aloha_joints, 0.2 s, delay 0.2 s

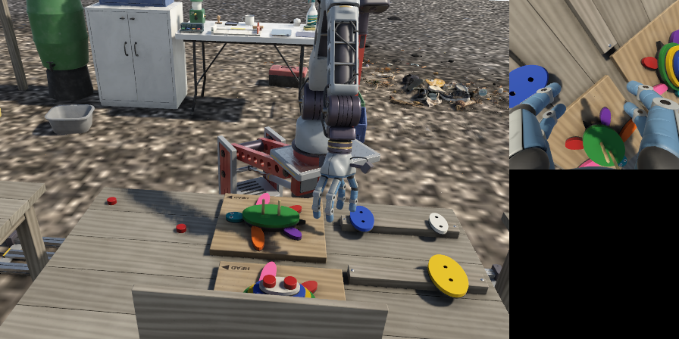R joints 28 13 130 -2 18 41, 714 -223 120, 27 -16 -95, 35 -90 25, 97, tips 18 -57 146, 18 56 147, -18 56 147, -18 -55 146. Torso joints 355. Camera 1434 -826 752, -77 40 -49, 45 89 2
[0.490, 0.233, 2.277, -0.031, 0.313, 0.712, 0.77, 0.018, -0.057, 0.146, 0.018, 0.056, 0.147, -0.018, 0.056, 0.147, -0.018, -0.055, 0.146, 0.355]

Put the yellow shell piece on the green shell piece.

[0.284, 0.338, 2.116, 0.006, 0.341, 1.318, 0.74, 0.018, -0.055, 0.147, 0.018, 0.055, 0.147, -0.018, 0.054, 0.147, -0.018, -0.055, 0.146, 0.355]
